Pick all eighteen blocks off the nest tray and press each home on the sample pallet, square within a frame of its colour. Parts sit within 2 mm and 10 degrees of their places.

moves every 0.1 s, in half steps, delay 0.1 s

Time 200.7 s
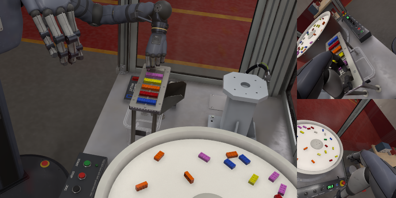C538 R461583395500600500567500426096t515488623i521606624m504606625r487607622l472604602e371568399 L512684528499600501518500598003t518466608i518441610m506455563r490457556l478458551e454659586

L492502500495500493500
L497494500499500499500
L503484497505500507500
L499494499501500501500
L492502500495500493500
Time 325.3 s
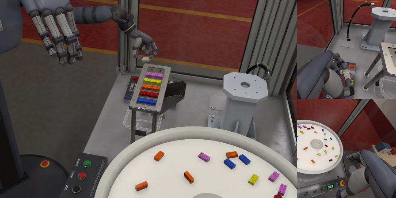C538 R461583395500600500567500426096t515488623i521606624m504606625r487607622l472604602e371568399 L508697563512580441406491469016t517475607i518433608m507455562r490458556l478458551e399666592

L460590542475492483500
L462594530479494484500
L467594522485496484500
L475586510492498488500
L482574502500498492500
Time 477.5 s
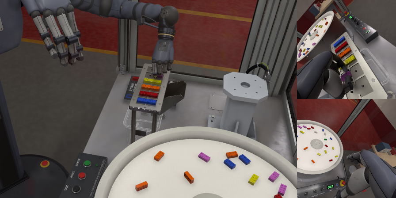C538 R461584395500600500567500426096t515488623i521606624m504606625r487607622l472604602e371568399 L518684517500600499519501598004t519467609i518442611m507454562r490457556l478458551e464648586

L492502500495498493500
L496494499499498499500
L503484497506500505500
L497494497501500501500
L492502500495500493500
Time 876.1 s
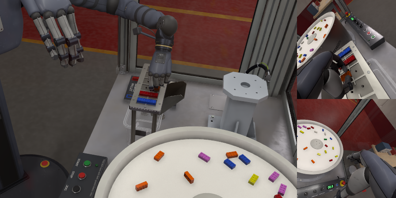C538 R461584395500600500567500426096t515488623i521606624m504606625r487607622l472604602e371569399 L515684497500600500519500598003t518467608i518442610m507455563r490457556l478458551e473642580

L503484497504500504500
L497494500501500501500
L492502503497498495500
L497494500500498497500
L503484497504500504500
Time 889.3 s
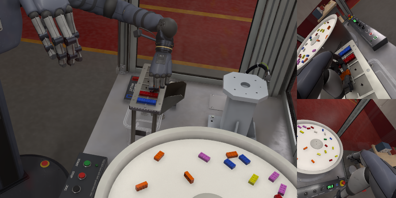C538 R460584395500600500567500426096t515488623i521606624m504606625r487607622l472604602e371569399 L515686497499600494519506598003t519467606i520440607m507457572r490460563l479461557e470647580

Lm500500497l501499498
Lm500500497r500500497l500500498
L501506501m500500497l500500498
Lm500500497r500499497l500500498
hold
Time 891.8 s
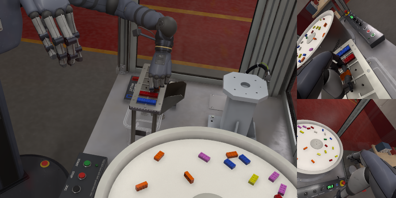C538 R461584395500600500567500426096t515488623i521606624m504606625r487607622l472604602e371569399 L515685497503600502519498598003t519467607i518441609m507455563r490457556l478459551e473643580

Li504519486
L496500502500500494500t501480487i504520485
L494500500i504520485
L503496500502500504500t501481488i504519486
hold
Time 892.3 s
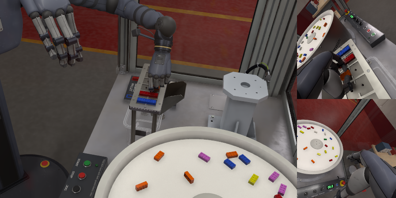C538 R461584395500600500567500426096t515488623i521606624m504606625r487607622l472604602e371569399 L515685497502600502519498598003t518467607i519441609m507455563r490457556l478459551e473642581

L497498500500500494500t502483489i504518487m500499499
Lt502480487i505519486
L506494500500500506500i505520485
L506494500
L497498500500500494500
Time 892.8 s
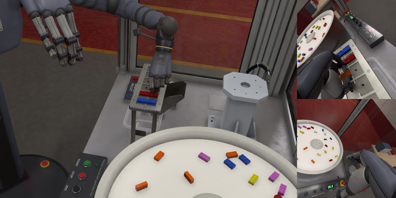C538 R461584395500600500567500426096t515488623i521606624m504606625r487607622l472604602e371569399 L515685497498600503519498598004t518467607i518441608m507454562r490457556l478459551e474642580

Le495486517
L504494501502500504500
hold
L496498502500498494500
L496498502
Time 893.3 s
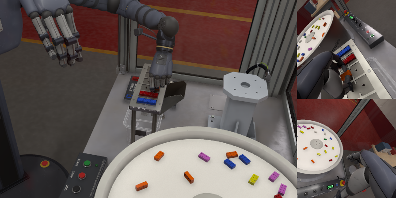C538 R461584395500600500567500426096t515488623i521606624m504606625r487607622l472604602e371569399 L515685497499600503519497598004t519467607i518441608m507454562r490457556l478459551e475641580

L503492500500500506500
hold
L496496502497500495500
hold
L503494500502500504500
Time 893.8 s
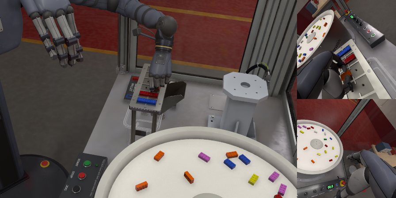C538 R461584395500600500567500426096t515488623i521606624m504606625r487607622l472604602e371569399 L515685497502600502519498598004t518467607i518441608m507454562r490457556l478459551e474640581

hold
L496496502498500496500
hold
L503492500500500506500
Le511494488
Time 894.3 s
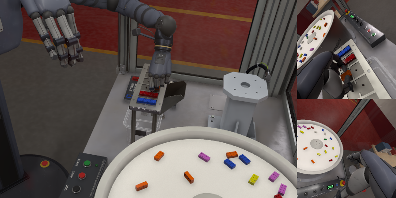C538 R461584395500600500567500426096t515488623i521606624m504606625r487607622l472604602e371569399 L515685497502600502519497598004t518467607i518441608m507454562r490457556l478459551e474639582

L494496500500500494500t501479485
Lt500480487i504518488
L503498500500500506500t499484490i503514492r500499499l500499499
L508496500500500508500t499489492i502509496m500500499
L497502500500500494500t499489492i501508496
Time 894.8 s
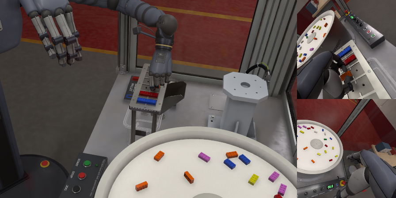C538 R460584395500600500567500426096t515488623i521606624m504606625r487607622l472604602e371569399 L516683497499600503518498598004t518468608i519442606m507454562r490456555l478458550e475638581

L492504500500500492500i501507497m500501500
L501496499500500506500m500500501
hold
L497502500500500494500t501491494i502510495r499500501l500500501
L490506502
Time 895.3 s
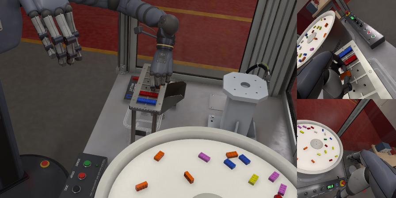C538 R460584395500600500567500426096t515488623i521606624m504606625r487607622l472604602e371569399 L516683497499600503519498598004t516467606i518440608m507455562r490456555l478458550e475638580

L496498502499500499500e500490506
L503494500499500504500
L504494498
L501500499501500501500i502510494
hold
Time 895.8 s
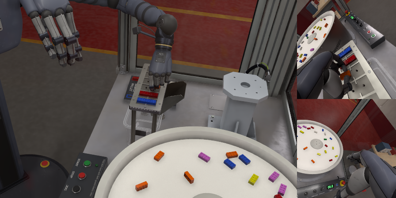C538 R461584395500600500567500426096t515488623i521606624m504606625r487607622l472604602e371569399 L515683497501600502519498598004t517467606i518440608m507455562r489456556l478458551e475636582

hold
hold
hold
L500494500t501492496i501509495
L499488501t501494496i501508495
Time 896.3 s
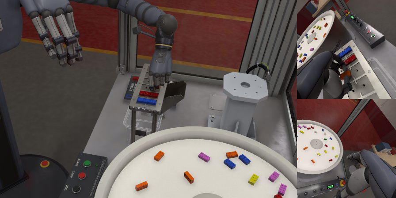C538 R461584395500600500567500426096t515488623i521606624m504606625r487607622l472604602e371569399 L515683497501600503519497598004t517467606i519440608m507455562r489456556l478458551e475636582

L495490512t501495497i501507496
L488498522497500500500i501506496
L484502526496500502500t500496498i501506497
L484502526496500502500i501505497
L491506516
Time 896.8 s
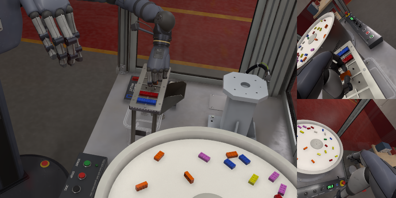C538 R461584395500600500567500426096t515488623i521606624m504606625r487607622l472604602e371569399 L513682502500600501518499598004t517467606i518440608m507455562r489456556l478458551e473634586

L497512506t500497498i501505498
L501512499
L501510499i501504498
L500506500r500501500l501501500
hold
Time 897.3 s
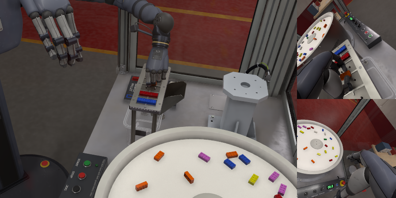C538 R461584395500600500567500426096t515488623i521606624m504606625r487607622l472604602e371569399 L512684503500600500518500598004t517467606i518441608m507455562r489456556l478458551e471635587

Lm500501501
hold
hold
Lt500498499i500502499
Lt500500501i500501500m500499499
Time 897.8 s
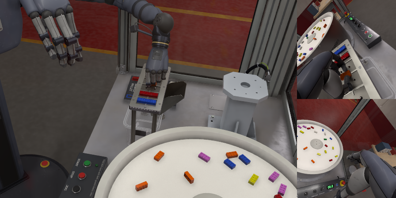C538 R461584395500600500567500426096t515488623i521606624m504606625r487607622l472604602e371569399 L512685503500600500518500598004t517467606i519441608m507455563r490457556l478459551e471635587

L500498500t500502500i500498500
L500496500t500503500i500497500
L500494500t500505501i499494500m500501501r500500501l500500501
L499492499t500505500i499494500m500501505r500501502
L499488499m500501506r500502506l501502505
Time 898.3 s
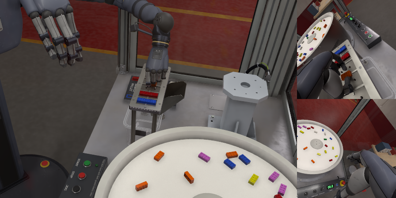C538 R461584395500600500567500426096t515488623i521606624m504606625r487607622l472604602e371569399 L512684503500600500518500598010t517471607i518436608m507455563r490458557l478459552e471634587

L500484500499500499500t500501499m500500506r500501504l500501503
L500486500497500489500m500500506l501502504
L499490501496500478500m499501505r500500502l501502503
L496492502496500472500l501501503
L497492500496500472500m500500502r500500502
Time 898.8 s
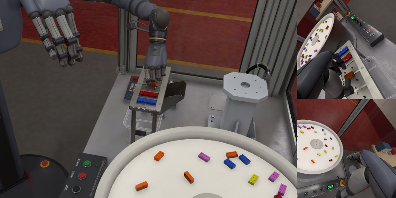C538 R461584395500600500567500426096t515488623i521606624m504606625r487607622l472604602e371569399 L513681503511599498518500598013t517473606i517433608m506457573r490459562l479462557e469635590

L500492500496500472500r500500502
L500494500496500475500r500500502l500500501
L500496500496502483500
Lr500500501
L500500500500500500500r500501501
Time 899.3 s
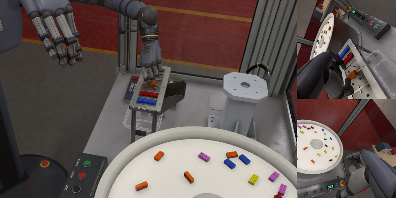C538 R461584395500600500567500426096t515488623i521606624m504606625r487607622l472604602e371569399 L513679503531595494519500598013t517473606i517433608m506456574r490459565l478461559e462640593

hold
hold
L499508501501506501500
L500514503500512503500
L500520503
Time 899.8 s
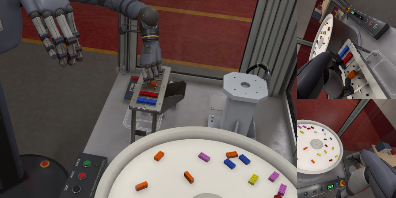C538 R461584395500600500567500426096t515488623i521606624m504606625r487607622l472604602e371569399 L513680503530595494522500598013t517473606i517433608m506456574r490460566l478461559e462640593

L500520503500504500500e500500500
L499520501e500498503
L499516499
hold
L500502500
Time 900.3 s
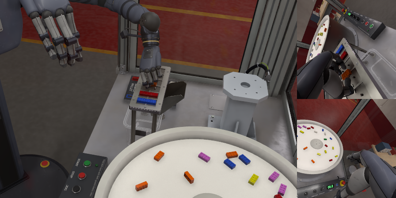C538 R461584395500600500567500426096t515488623i521606624m504606625r487607622l472604602e371569399 L513685503529595493525500597013t517473606i517433608m506456574r490460566l478461559e462640593

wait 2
Lt500496500i500504500
Lt500495500i500505500
Li501505500
Li501505500
Li501505500
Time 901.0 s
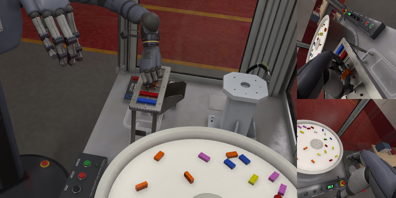C538 R461584395500600500567500426096t515488623i521606624m504606625r487607622l472604602e371569399 L513685503529595492525500597007t517469606i518437608m506456574r490460566l478461559e462640593

Lt500498500i500505500
Lt501500499i500502498
Lt501497498i501504497m500500498r500499498l501499499
Lt501493496i501506495m500500497r500500497l501499497
Li501506497m500500497r500500497
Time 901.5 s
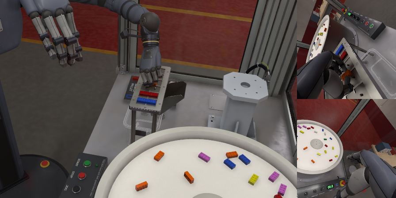C538 R461584395500600500567500426096t515488623i521606624m504606625r487607622l472604602e371569399 L513685503529595492525500597005t518468606i518441607m506456574r490460565l479461559e462640593

Lm500500497r500500497l501500497
Lm500500497r500500497
Li501507496m500500497r500500497l500500498
Lm500500497r500500497l500500498
hold
